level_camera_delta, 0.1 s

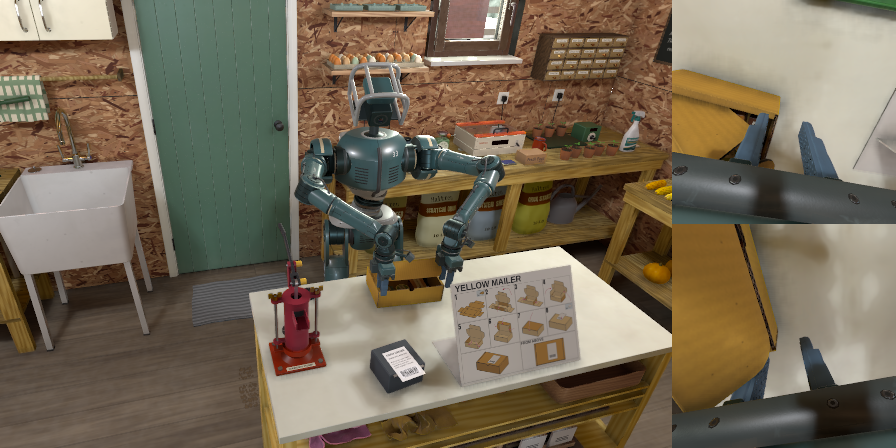R 188 992 1294, 1 100 0, 19 0 -98, 36. L 416 989 1344, 0 100 1, 25 1 -97, 36. Base. Camera 1090, 2 50 87, 100 -3 0

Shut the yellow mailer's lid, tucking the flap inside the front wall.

R505502501499500500501 L496504499499500499501
